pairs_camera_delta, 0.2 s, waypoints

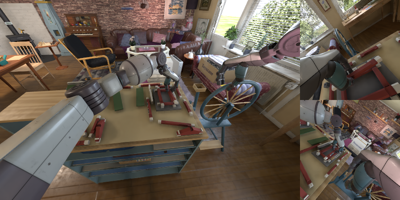R 369 -78 506, 0 74 67, -28 -64 72, 30, tips 21 33 153, 29 83 154, 5 83 154. L 151 -77 786, -7 75 66, -98 6 -17, 15, tips 21 -41 153, 30 -76 154, 5 -76 155. Base. Head -6 42. Camera 1415, 0 -74 -67

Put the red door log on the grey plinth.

R: position x=-1 y=+0 z=-1 rotation rx=+0.1 ry=-0.1 rz=+0.1 thumb thumb_x=+0 thumb_y=-1 thumb_z=+0 index index_x=+0 index_y=-1 index_z=+0 middle middle_x=+0 middle_y=+0 middle_z=+0 | L: position x=+14 y=+3 z=+11 rotation rx=+0.5 ry=+3.0 rz=+2.7 grip=-14 thumb thumb_x=+1 thumb_y=-17 thumb_z=-6 index index_x=-1 index_y=+11 index_z=-3 middle middle_x=+0 middle_y=+7 middle_z=-3 | base forward=+0 left=+0 turn_left=+0.0
